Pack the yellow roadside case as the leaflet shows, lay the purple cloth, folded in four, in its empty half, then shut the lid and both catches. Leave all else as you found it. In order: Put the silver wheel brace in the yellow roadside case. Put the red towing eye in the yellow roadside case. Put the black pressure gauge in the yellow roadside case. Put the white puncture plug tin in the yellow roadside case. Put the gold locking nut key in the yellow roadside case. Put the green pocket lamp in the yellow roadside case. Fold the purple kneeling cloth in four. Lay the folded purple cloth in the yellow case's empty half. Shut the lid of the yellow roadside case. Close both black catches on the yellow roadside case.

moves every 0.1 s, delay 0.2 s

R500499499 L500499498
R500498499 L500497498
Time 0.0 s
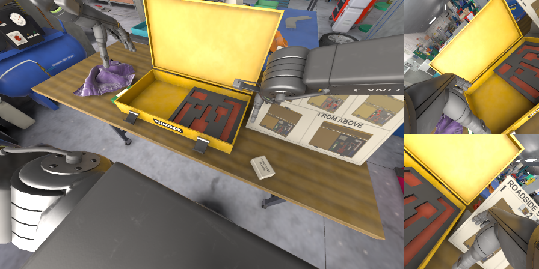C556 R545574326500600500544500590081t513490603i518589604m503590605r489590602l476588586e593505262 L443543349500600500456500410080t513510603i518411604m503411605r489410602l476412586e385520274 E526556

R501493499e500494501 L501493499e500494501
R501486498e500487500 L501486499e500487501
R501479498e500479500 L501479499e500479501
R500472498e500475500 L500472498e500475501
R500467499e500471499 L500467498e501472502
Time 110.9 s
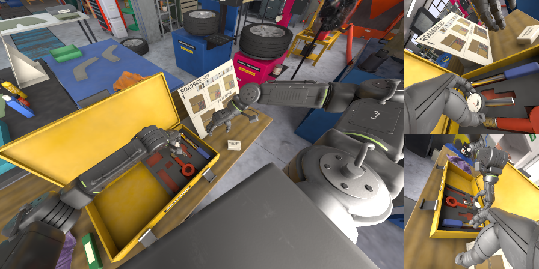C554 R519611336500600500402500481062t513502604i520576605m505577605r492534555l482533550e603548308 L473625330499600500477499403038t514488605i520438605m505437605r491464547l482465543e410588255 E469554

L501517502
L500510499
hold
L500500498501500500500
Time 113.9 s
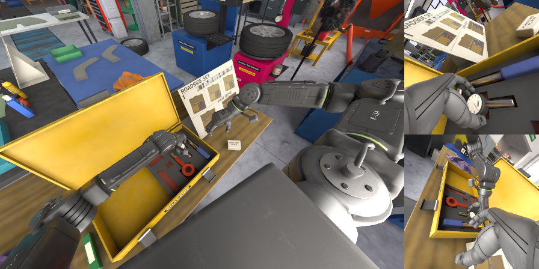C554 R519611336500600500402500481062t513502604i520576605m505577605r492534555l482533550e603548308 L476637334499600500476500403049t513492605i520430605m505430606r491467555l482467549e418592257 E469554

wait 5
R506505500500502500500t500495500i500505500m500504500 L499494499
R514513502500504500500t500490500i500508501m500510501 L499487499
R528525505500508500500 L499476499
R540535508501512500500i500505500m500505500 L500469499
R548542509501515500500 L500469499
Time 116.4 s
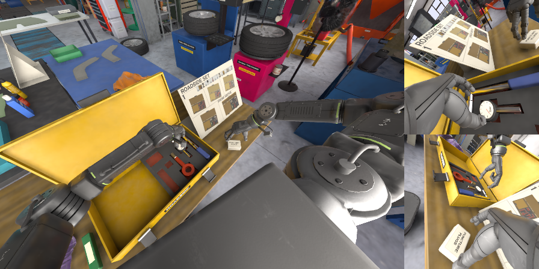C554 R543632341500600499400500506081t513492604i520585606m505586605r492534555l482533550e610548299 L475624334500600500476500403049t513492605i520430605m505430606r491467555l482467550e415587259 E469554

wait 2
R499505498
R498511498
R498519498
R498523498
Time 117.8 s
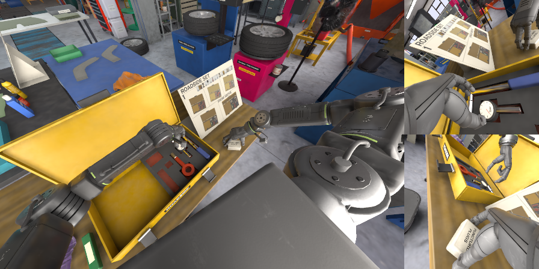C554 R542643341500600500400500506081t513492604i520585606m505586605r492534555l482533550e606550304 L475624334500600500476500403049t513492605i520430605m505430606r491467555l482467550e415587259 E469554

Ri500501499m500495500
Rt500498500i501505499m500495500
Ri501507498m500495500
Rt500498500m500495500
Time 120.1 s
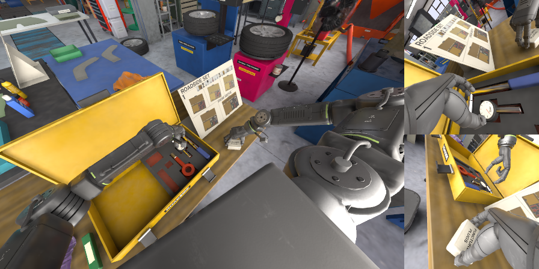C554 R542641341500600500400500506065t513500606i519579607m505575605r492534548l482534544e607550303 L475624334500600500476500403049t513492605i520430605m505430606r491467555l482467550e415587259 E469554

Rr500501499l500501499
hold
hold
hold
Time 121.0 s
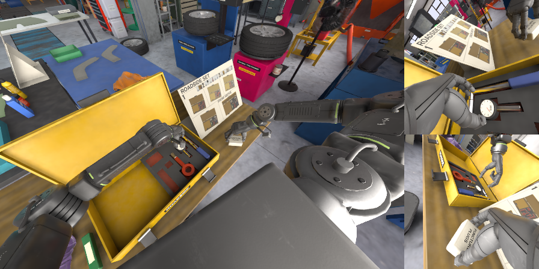C554 R542632341500600500400500508065t513500606i519579607m505575605r492535547l482536543e609548299 L474623333500600500476500403049t513492605i520430605m505430606r491467555l482467550e413586258 E469554

R495451515500517500500 L448464462500498500500e446458469
R496458513500514500500 L443461458500498500500e446458460
R497469510500511500500 L441459457499498500500e450461453
R498481506 L441458456499498500500e457467447
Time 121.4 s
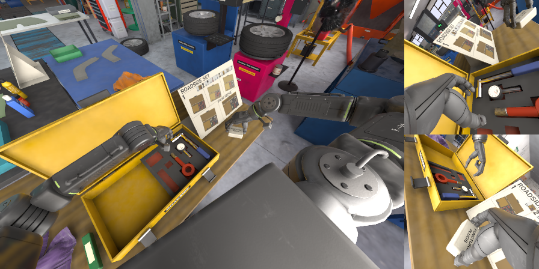C554 R540619346500600500403500523065t513500606i519579607m505575605r492535547l482536543e612548294 L462615325500600501478501403049t513492605i520430605m505430606r491467555l482467550e400580251 E469554

R499490502 L441458456499498500500e463468443
L441459456499498500500
L440459456499498500500
L440459456499497500500
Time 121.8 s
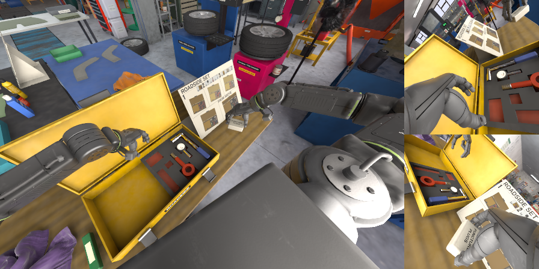C554 R540611349500600499405500532065t513500606i519579607m505575605r492535547l482536543e613548293 L443602312500600501480501402049t513492605i520430605m505430606r491467555l482467550e385568235 E469554

L441459457
L447462460499498500500
L453466465
L463473473499499500500
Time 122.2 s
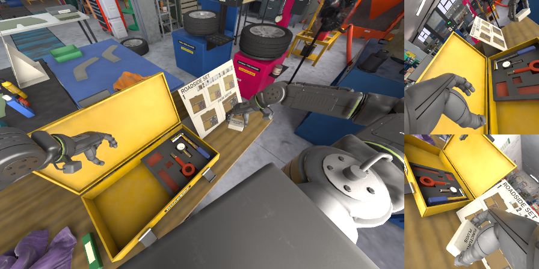C554 R540611349500600500405500533065t513500606i519579607m505575605r492535547l482536543e613548293 L424589298500600501483501402049t513492605i520430605m505430606r491467555l482467550e377558213 E469554

L473481480
L484489488500499500500
hold
hold
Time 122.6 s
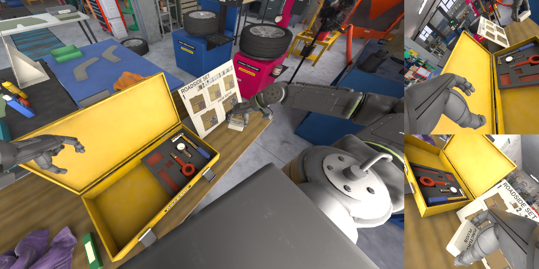C554 R540611349500600500405500533065t513500606i519579607m505575605r492535547l482536543e613548293 L410579289500600500484500401049t513492605i520430605m505430606r491467555l482467550e377552199 E469554

Rt498510500r499501499
hold
hold
hold
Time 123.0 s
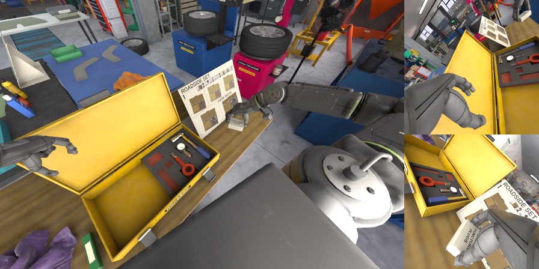C554 R540611349500600500405500533065t513500605i519579607m505575605r492536547l482536543e613548293 L408578288500600500484500401049t513492605i520430605m505430606r491467555l482467550e377551197 E469554

Rt500511501i500499500m500488499
R501500499
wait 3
B500500501
B499501507
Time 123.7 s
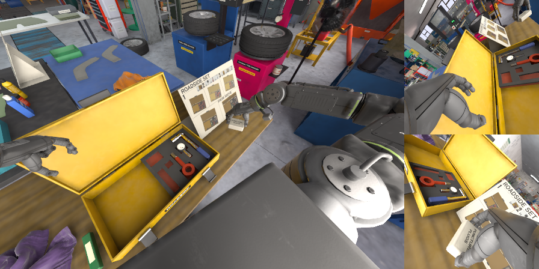C554 R540611349500600500405500533064t512499605i519578607m505575606r491536547l481536542e613548293 L408578288500600500484500401049t513492605i520430605m505430606r491467555l482467550e377551197 E469554

B497503520
L500499498 B495506534
B493508547
B492510558
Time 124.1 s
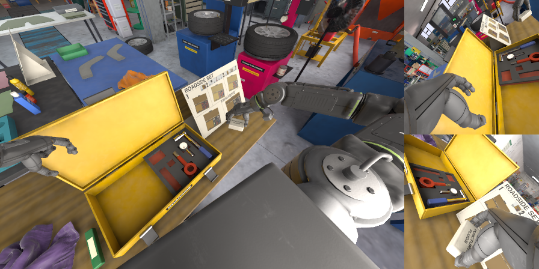C554 R540611349500600499405500533064t512499605i519578607m505575606r491536547l481536542e614548291 L408578287500600500484500401049t513492605i520430605m505430606r491467555l482467550e376551198 E469554

B491511567
B490511572
B489511574
R501499499 B489512574
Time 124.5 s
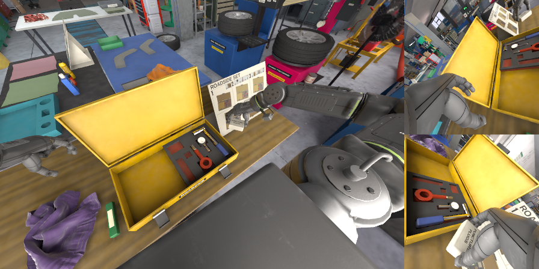C554 R540611349500600500405500533064t512499605i519578607m505575606r491536547l481536542e616548291 L409578287500600500484500401049t513492605i520430605m505430606r491467555l482467550e377551201 E469554

B490512570
B491510563
Rt501512501 B492509554
B494507543
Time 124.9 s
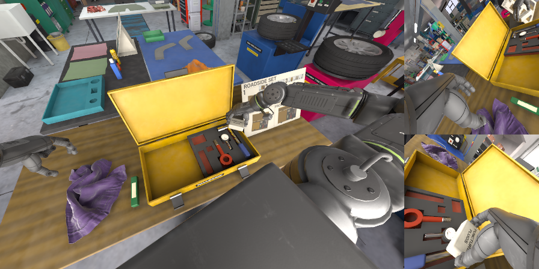C554 R540611349500600500405500533064t512499605i519578607m505575606r491536547l481536542e615548292 L409578288500600500484500401049t513492605i520430605m505430606r491467555l482467550e377551201 E469554

B496505530
B498502516
hold
hold
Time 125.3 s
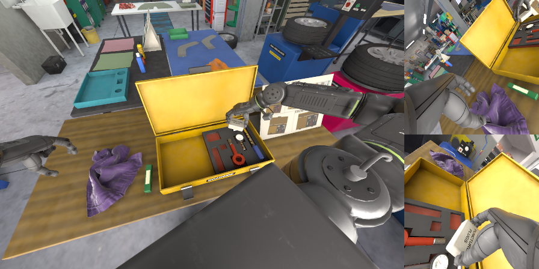C554 R540611350500600500405500533064t513500605i519578607m505575606r491536547l481536542e614548293 L408578288500600500484500401049t513492605i520430605m505430606r491467555l482467550e377551198 E469554

hold
hold
hold
hold
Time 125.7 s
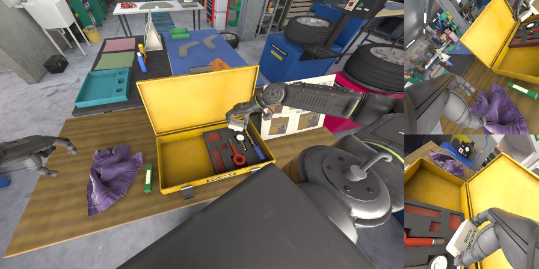C554 R540611349500600499405500533064t513500605i519578607m505575606r491536547l481536542e613548293 L408578287500600500484500401049t513492605i520430605m505430606r491467555l482467550e377551197 E469554

hold
R500500499
R496502499500497500500
R490505499500493500500
R481510500501486500500
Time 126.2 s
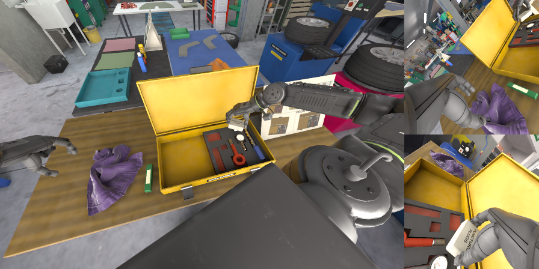C554 R540611349500600500405500533064t513500605i519578607m505575606r491536547l481536542e613548293 L408578288500600500484500401049t513492605i520430605m505430606r491467555l482467550e377551197 E469554

R472514501501480500500t498512501
R465519502501474500500
R461521502501471500500
R460522502501471500500
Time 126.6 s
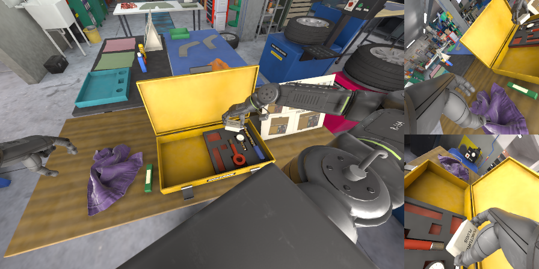C554 R535614350500600500402500520064t513500605i519578607m505575606r491536547l481536542e610548299 L408578288500600500484500401049t513492605i520430605m505430606r491467555l482467550e377551197 E469554

R462522501501473500500
R470524500501478500500
R478525500501484501500
R488525499501491501500
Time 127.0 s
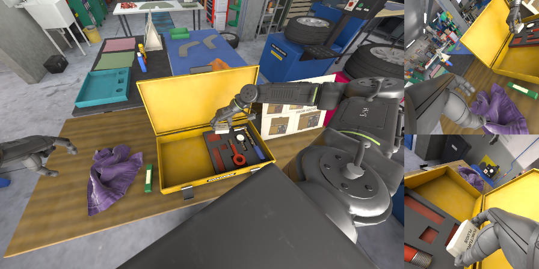C554 R523621351500600501401500488064t512500605i519578607m505575606r491536547l481536542e599549313 L409578287500600500484500401049t513492605i520430605m505430606r491467555l482467550e377551197 E469554

R494522499
R499515499
R500508499
hold
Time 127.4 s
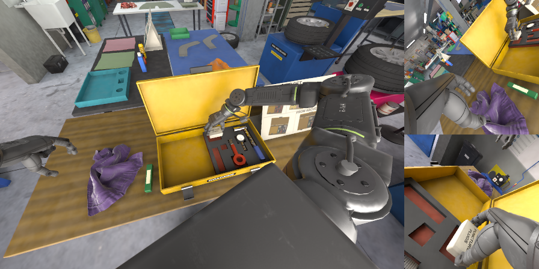C554 R517629351499600501403500474064t512500605i519578607m505575606r491536547l481536542e592552320 L409578287500600500484500401049t513492605i520430605m505430606r491467555l482467550e377551197 E469554

Rt500511501
hold
hold
R500501499499500499500
R499504498497500499500
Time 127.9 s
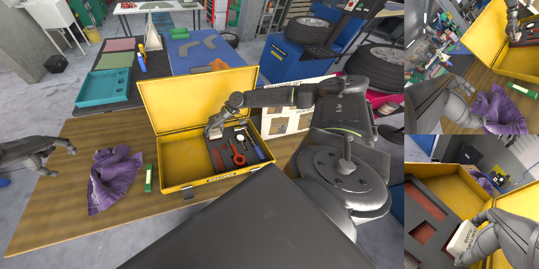C554 R517632351499600502403500474064t513499605i519578607m505575606r491536547l481536542e592553320 L409578287500600500484500401049t513492605i520430605m505430606r491467555l482467550e377551197 E469554

R499507498
R499510499
R500511499
R500512499t500509501m500491499
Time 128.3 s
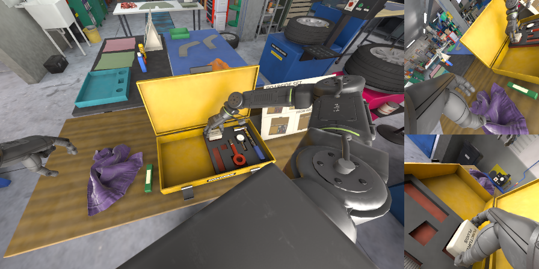C554 R517633351500600499403500474064t513499605i519578607m505575606r491536547l481536542e591553321 L409578287500600500484500401049t513492605i520430605m505430606r491467555l482467550e377551197 E469554

Rt500503500m500497500e495500504
Rt500499500m500501500
hold
Ri500498500
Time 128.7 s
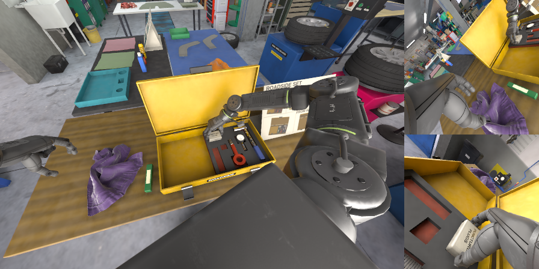C554 R517637351500600499403500474065t513499605i519578607m505575606r491536547l481536542e589555322 L409578287500600500484500401049t513492605i520430605m505430606r491467555l482467550e377551197 E469554

Ri500497499
Rm500499500
Rt500502500
R500500499
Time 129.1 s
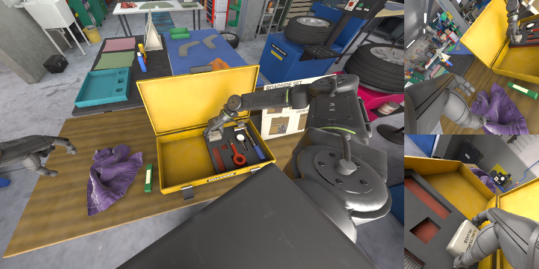C554 R517637351500600499403500474066t513497605i519576606m505576606r491536547l481536542e589554322 L409578287500600500484500401049t513492605i520430605m505430606r491467555l482467550e377551197 E469554

Ri500498501
Rt500502501
hold
Rt500503501
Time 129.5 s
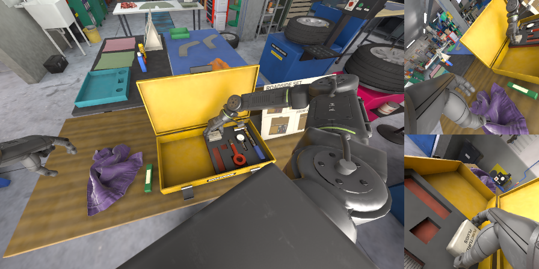C554 R517637351500600499403500474066t513498605i519576607m505576606r491536547l481536542e589554323 L409578287500600500484500401049t513492605i520430605m505430606r491467555l482467550e377551197 E469554

Ri500498500
Rt500502500i500499500m500501500 Lt500499500
Rt500499500i500502501m500504500 L502499505500499497500
Rt500498500i500503501m500505500 L504499513499497493500
Rt500498500m500503500 L508499527498495487500
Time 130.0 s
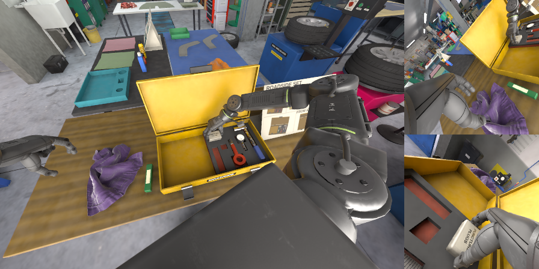C554 R517637351500600499403500474066t513498605i519576607m505577606r491536547l481536542e589554323 L409578287500600500484500401049t513492605i520430605m505430606r491467555l482467550e377551197 E469554

Rt500499500 L512500540497492480500
Rt500499500m500499500 L516500553496489474500
R500499499i500503500m500503500r500499502l500499502 L519500562495487470500
R500493499t500499500i500504499m500506500r500499503l500499503 L520500566496486467500
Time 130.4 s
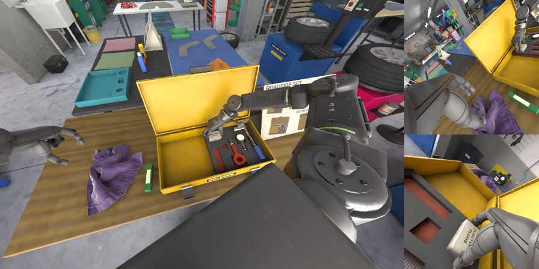C554 R517637351500600499403500474072t512495605i519579607m506580606r491536547l481536542e589554323 L412577297516599498490499400049t513491605i520430605m505430606r491467555l482467550e377553205 E469554

R500485499t500499500i500504499 L521501568497486466500
R500472499t500498500i500505499r500499505l500499503 L521501568498486466500e518518555
R499459498 L522502568499486466500
R494446495i501503499m500500499r500500503l501498503 L522502568500485466500
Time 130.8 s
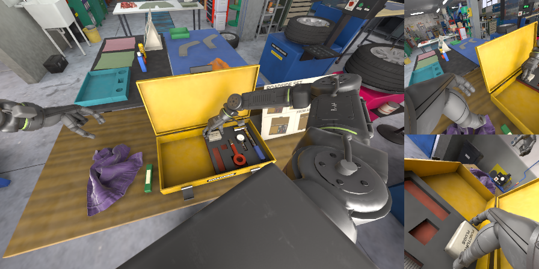C554 R516634350500600499403500474077t512494605i519582607m506586606r491535550l481535545e589553322 L419577318551586497504495400048t513491605i520430605m505430606r491467555l482467550e379559223 E469554

R488436492500501500500r500500502l501499503 L522503567501485465500
R482428489r500500502 L521503564501485467500
R479424487500502500500 L519502559502486469500
R477422487500502500500 L516502548502488475500
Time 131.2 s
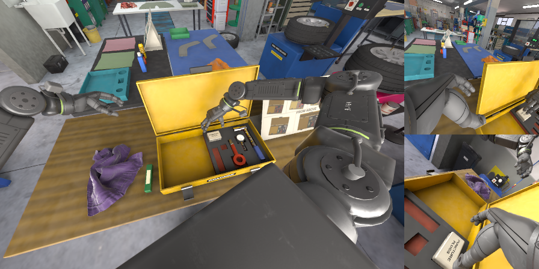C554 R514617349500600499403500475080t513493604i520585605m506586605r491534554l482533549e593549319 L427577341579561506516489402048t513491605i520430605m505430606r491467555l482467550e387566240 E469554

R477421486500502500500 L512502535502491481500
R476421486500502500500e490479507 L507501521501494488500
R476420485500502500500
R476420485500502500500 L501499503
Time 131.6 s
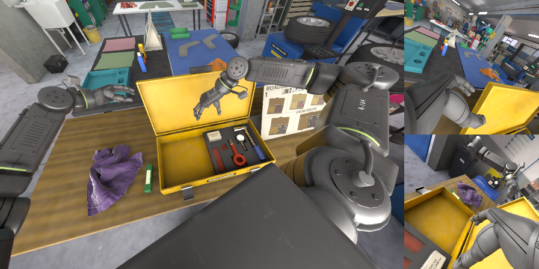C554 R507592346500600500403500477080t513493604i520586605m506586605r491534555l482533550e594544318 L433578356591537517524485404048t513491605i520430605m505430606r491467555l482467550e397572251 E469554

R476421485500502500500
R478427486500502500500
R480435488 L500499498
R484448490500501500500e481477508
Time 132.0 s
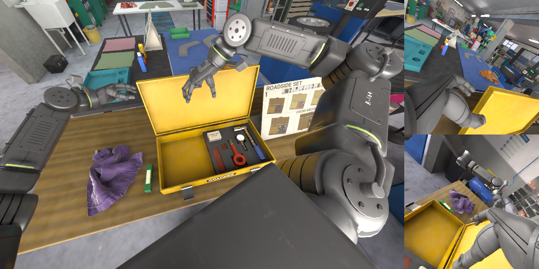C554 R499566342500600500402500479080t513493604i520586605m506586605r491534555l482533550e590537321 L434577359592534518525484405048t513491605i520430605m505430606r491467555l482467550e399573254 E469554

R488462492e485480505
R493476494
hold
hold
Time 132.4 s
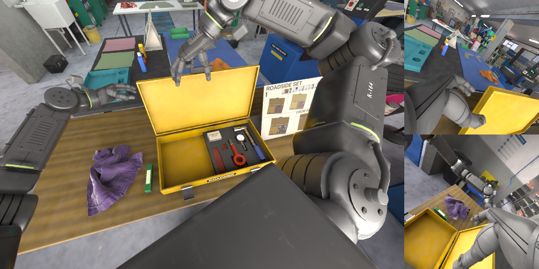C554 R494550339500600500402500480080t513493604i520586605m506586605r491534555l482533550e584529324 L434578358592534519525484405048t513491605i520430605m505430606r491467555l482467550e399573253 E469554

hold
hold
L504501499
L509502500
L515504502
